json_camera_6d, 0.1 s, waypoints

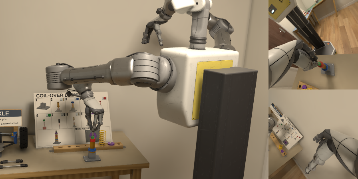R 93 -245 1870, -6 98 21, -65 -20 74, 104, tips 9 -10 133, 25 112 135, 7 113 135, -11 113 131. L -203 187 1766, -6 97 22, -77 -18 61, 5, tips 17 -40 134, 27 -61 136, 7 -61 135, -11 -47 60. Base. Camera 734, 6 -98 -21
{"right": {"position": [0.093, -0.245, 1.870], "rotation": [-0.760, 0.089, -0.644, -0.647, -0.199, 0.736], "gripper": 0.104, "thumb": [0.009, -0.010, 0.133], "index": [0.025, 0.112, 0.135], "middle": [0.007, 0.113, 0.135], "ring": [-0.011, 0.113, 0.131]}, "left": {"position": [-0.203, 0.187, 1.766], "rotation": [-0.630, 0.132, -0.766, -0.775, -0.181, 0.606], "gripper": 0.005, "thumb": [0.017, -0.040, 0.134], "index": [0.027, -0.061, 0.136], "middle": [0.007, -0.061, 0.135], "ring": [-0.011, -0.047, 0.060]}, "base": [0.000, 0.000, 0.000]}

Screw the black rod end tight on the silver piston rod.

{"right": {"position": [0.093, -0.245, 1.869], "rotation": [-0.760, 0.090, -0.644, -0.647, -0.201, 0.736], "gripper": 0.104, "thumb": [0.009, -0.010, 0.133], "index": [0.025, 0.112, 0.135], "middle": [0.007, 0.113, 0.135], "ring": [-0.011, 0.113, 0.131]}, "left": {"position": [-0.203, 0.185, 1.765], "rotation": [-0.520, 0.152, -0.840, -0.852, -0.166, 0.497], "gripper": 0.006, "thumb": [0.017, -0.040, 0.133], "index": [0.026, -0.061, 0.136], "middle": [0.007, -0.061, 0.135], "ring": [-0.011, -0.046, 0.060]}, "base": [0.001, 0.000, 0.000]}
